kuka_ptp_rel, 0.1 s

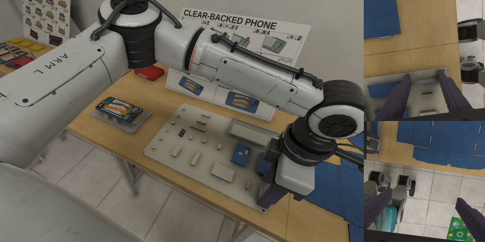R joints 170 58 -122 107 -41 115 -132, 279 -304 1199, 0 0 -100, 0 -100 0, 128. L joints 99 3 -101 93 99 -79 -2, 387 -58 873, 0 0 -100, -100 -1 0, 53. Torso joints 316. Base. Head 28 46. Camera 141 38 1286, 61 33 -72, 47 -88 0

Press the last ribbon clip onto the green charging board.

L: GRIP(37.5)
